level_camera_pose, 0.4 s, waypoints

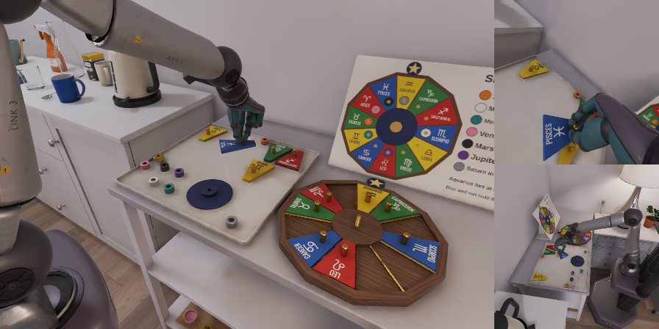R -26 359 681, -5 100 -1, 44 3 90, 4, tips 14 35 124, 24 54 126, 6 55 125, -10 41 59, -22 40 54. Base. Camera 462, -1 55 84, 100 3 0
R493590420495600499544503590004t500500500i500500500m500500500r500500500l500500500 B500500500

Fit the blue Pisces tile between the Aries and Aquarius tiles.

R515589406493600503589505546000t500506498i499497499m500498499
